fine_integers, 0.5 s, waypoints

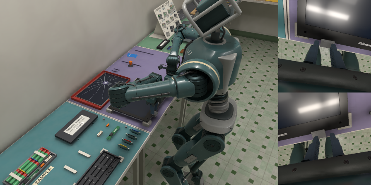R 247 -135 66, 0 -1 -100, -8 -100 1, 27. L 271 87 64, -1 0 -100, -8 -100 0, 28. Base. Camera -59 1031 937, 33 -73 -60, -92 -40 -1
24688,-13523,6560,31322,-1228,-31,2708,27105,8667,6402,-31391,1236,94,2798,0,0,0

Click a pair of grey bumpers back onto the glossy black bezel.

24678,-31209,5561,31220,-1225,-34,2591,43979,17181,5618,-31403,1212,58,2591,-1,-3,0
